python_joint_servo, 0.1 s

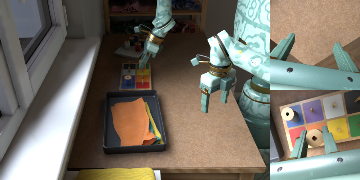R joints 89 25 -125 95 -149 66 -93, 519 -158 91, 43 -9 -90, -22 -98 0, 29. L joints 29 46 -42 120 98 -129 31, 359 243 127, -1 1 -100, -92 -40 0, 80. Torso joints 394. Base. Camera 761 990 715, -15 -83 -54, -98 20 -3
right.servo_j([1.560, 0.438, -2.175, 1.655, -2.605, 1.160, -1.618])
right.gripper.move(0.029)
left.servo_j([0.514, 0.799, -0.738, 2.101, 1.705, -2.246, 0.547])
left.gripper.move(0.080)
torso.move(0.394)
base.move(0.000, 0.000, 0.000)

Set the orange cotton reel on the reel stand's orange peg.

right.servo_j([1.540, 0.430, -2.176, 1.633, -2.615, 1.148, -1.610])
right.gripper.move(0.025)
